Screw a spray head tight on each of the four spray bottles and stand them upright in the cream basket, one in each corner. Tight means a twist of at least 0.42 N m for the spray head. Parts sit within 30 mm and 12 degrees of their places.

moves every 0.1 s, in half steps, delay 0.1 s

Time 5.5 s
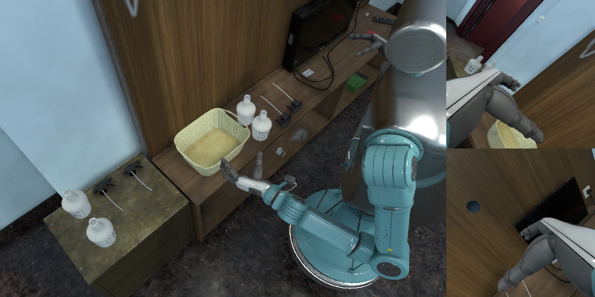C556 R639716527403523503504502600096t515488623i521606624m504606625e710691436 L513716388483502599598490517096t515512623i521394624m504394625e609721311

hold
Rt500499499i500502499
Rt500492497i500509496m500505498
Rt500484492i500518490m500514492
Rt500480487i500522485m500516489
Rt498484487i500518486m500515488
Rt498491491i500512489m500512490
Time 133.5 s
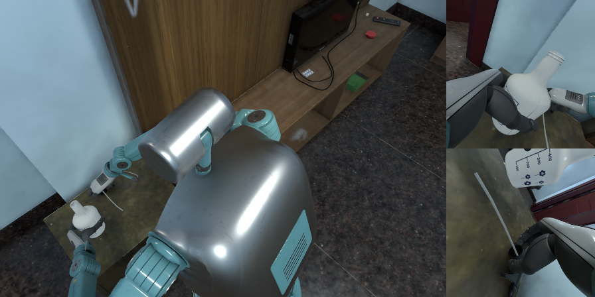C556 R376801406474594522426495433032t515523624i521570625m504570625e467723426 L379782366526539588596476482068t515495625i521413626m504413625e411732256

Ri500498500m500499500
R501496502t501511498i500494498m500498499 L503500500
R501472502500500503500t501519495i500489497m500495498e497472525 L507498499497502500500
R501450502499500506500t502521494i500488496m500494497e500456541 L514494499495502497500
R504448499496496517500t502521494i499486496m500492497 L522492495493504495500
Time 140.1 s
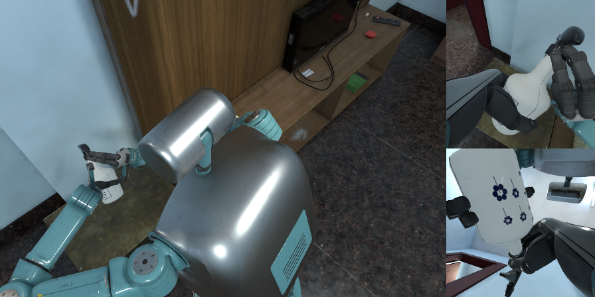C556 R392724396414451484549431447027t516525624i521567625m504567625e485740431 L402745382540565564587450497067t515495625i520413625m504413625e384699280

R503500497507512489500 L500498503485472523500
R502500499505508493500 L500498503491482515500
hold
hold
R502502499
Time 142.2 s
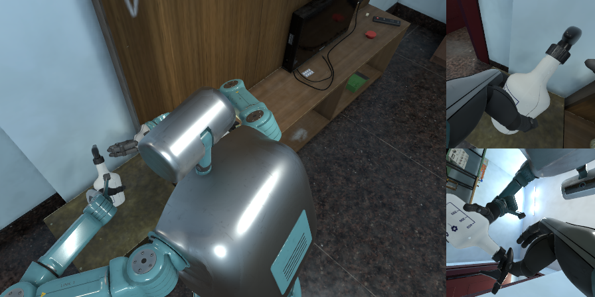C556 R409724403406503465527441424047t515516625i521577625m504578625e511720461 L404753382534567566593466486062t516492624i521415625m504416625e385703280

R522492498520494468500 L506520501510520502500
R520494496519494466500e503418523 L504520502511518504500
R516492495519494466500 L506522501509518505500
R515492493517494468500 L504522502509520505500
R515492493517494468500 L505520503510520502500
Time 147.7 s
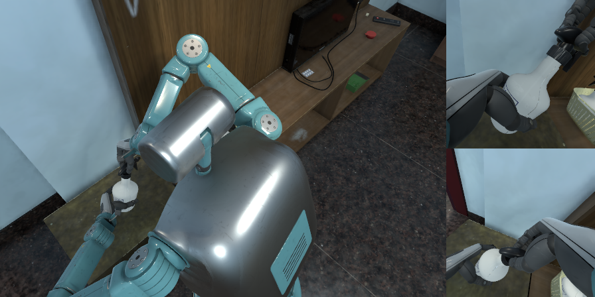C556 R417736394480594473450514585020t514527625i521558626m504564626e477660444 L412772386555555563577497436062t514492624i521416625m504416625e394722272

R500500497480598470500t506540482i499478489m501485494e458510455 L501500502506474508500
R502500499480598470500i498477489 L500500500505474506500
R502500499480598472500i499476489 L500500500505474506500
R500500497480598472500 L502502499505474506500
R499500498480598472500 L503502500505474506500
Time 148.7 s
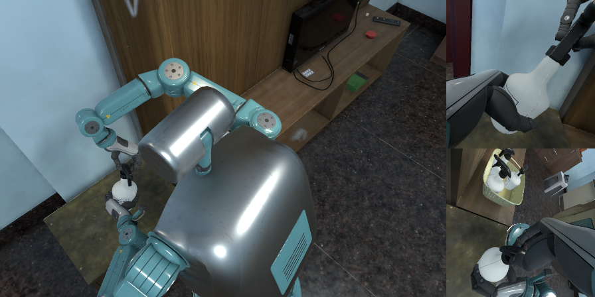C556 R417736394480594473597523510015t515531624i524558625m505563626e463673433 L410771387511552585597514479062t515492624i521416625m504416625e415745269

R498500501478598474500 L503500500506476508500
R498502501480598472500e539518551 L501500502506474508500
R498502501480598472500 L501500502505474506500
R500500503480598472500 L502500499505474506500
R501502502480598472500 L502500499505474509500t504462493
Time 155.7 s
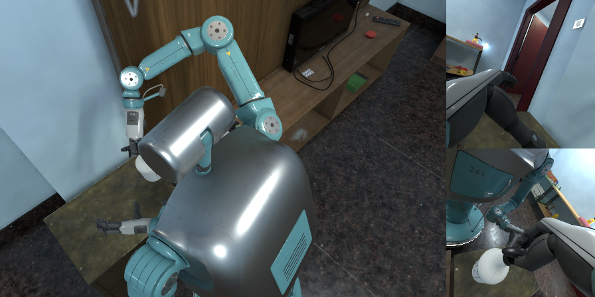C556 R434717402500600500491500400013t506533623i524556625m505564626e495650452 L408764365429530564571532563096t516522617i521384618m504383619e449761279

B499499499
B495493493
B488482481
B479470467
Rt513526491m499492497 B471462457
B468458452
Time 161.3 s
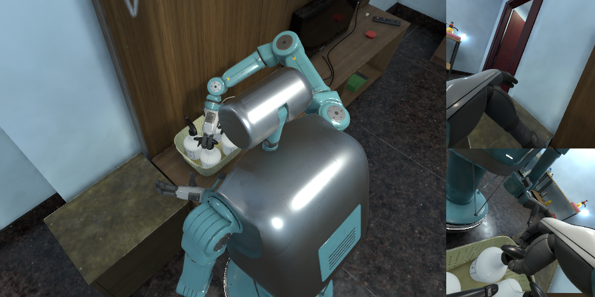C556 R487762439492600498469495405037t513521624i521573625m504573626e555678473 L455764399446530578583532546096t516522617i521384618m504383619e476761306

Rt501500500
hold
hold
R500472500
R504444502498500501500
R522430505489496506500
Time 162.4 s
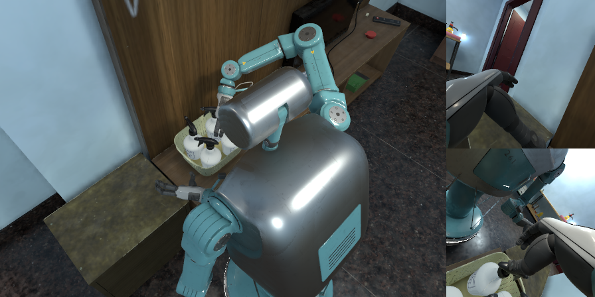C556 R501743439486598484475481405036t515521624i521572625m504572625e575673475 L455764399446530578583532545096t516522617i521384618m504383619e476761306

R578470449508504494500e582486487
R562470434515506490500e555480486
R540476431518506490500e521478491
R518484444516506492500e496482495
R506490467511504494500e489488499
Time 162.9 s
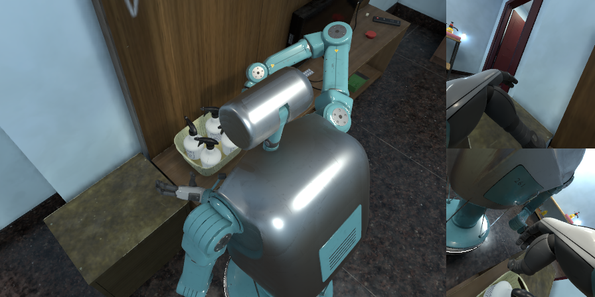C556 R520735426490599493471490405036t515521624i521572625m504572625e593669472 L455764399446530578583532546096t516522617i521384618m504383619e476761306

Re493498501
hold
hold
hold
hold
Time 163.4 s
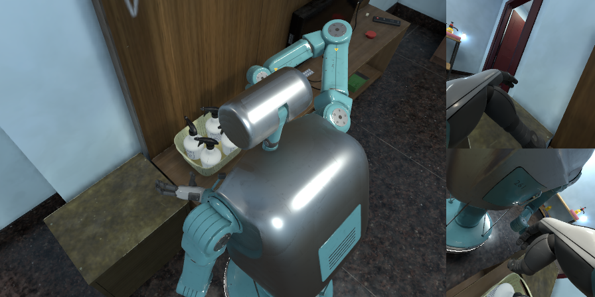C556 R520734422492600498469496405036t515521624i521572625m504572625e592668472 L455764399446530578583532546096t516522617i521384618m504383619e476761306

hold
hold
hold
hold
hold
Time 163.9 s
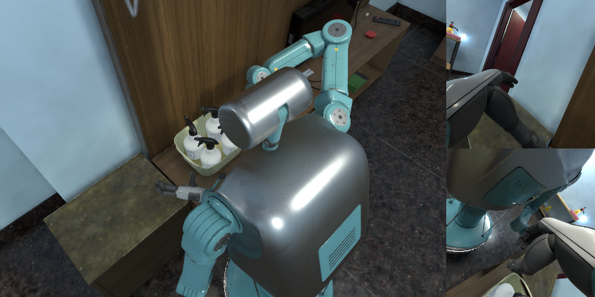C556 R520734422492600498469496405036t515521624i521572625m504572625e592668472 L455764399446530578583532546096t516522617i521384618m504383619e476761306

hold
hold
hold
hold
hold
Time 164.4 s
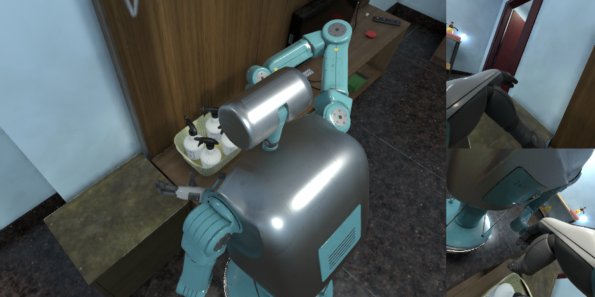C556 R520734422492600498469496405036t515521624i521572625m504572625e592668472 L455764399446530578583532546096t516522617i521384618m504383619e476761306

done
